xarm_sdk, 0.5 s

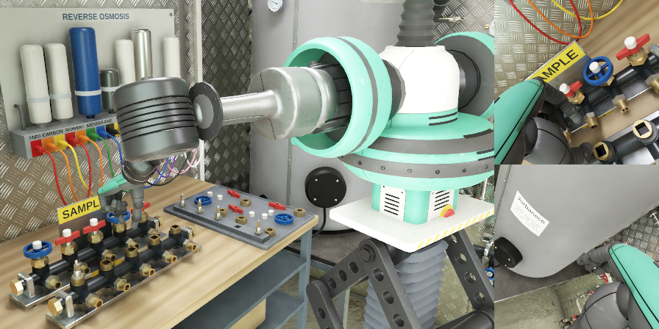R 264 -355 486, -1 0 -100, 88 -48 -1, 96, tips 15 -12 123, 21 106 124, 4 106 125, -13 107 122, -28 104 102. L 403 421 144, 0 0 -100, -94 -34 0, 15, tips 14 -26 124, 16 -68 126, 6 -43 74, -10 -40 66, -21 -39 59. Base. Camera -505 753 597, 77 -56 -32, -58 -81 1
right.set_servo_cartesian([264.5, -354.6, 486.1, -179.4, 0.2, 61.5])
right.set_gripper_position(850)
right.move_thumb(15.0, -12.0, 123.1)
right.move_index(21.1, 105.6, 124.2)
right.move_middle(4.0, 106.3, 125.3)
right.move_ring(-12.5, 106.7, 121.6)
right.move_little(-28.2, 104.4, 102.2)
left.set_servo_cartesian([403.1, 421.4, 143.8, 180.0, 0.0, -70.1])
left.set_gripper_position(134)
left.move_thumb(14.4, -25.6, 123.6)
left.move_index(16.0, -68.1, 125.7)
left.move_middle(6.1, -43.4, 74.3)
left.move_ring(-10.0, -40.3, 66.0)
left.move_little(-21.3, -39.3, 58.8)
base.move(0.0, 0.0, 0.0)

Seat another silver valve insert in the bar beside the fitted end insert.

right.set_servo_cartesian([264.4, -354.7, 486.0, -179.3, 0.1, 61.5])
left.set_servo_cartesian([453.5, 280.6, 131.4, 179.8, 0.0, -71.9])
left.set_gripper_position(132)
left.move_thumb(14.5, -25.7, 124.6)
left.move_index(15.0, -68.1, 125.7)
left.move_middle(6.1, -43.4, 74.4)
left.move_ring(-10.0, -40.2, 66.1)
left.move_little(-21.7, -39.4, 58.6)
base.move(-0.2, -0.2, 0.0)
